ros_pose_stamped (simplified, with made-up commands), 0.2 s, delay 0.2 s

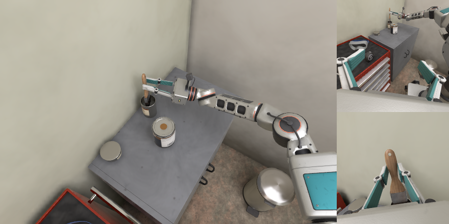R 634 -850 232, 99 -6 14, -6 -100 0, 28. L 395 110 330, 19 -91 -36, -98 -13 -17, 144. Camera 458 -296 900, 9 -53 -84, -99 -13 -2
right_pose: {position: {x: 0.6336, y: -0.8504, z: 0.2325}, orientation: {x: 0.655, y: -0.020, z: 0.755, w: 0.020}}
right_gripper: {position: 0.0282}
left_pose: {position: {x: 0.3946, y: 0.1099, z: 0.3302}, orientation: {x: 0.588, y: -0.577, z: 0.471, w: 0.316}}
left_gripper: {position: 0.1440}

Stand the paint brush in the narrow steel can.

right_pose: {position: {x: 0.6332, y: -0.8507, z: 0.1741}, orientation: {x: 0.655, y: -0.021, z: 0.755, w: 0.022}}
right_gripper: {position: 0.0000}
left_pose: {position: {x: 0.3946, y: 0.1100, z: 0.3302}, orientation: {x: 0.588, y: -0.577, z: 0.471, w: 0.316}}
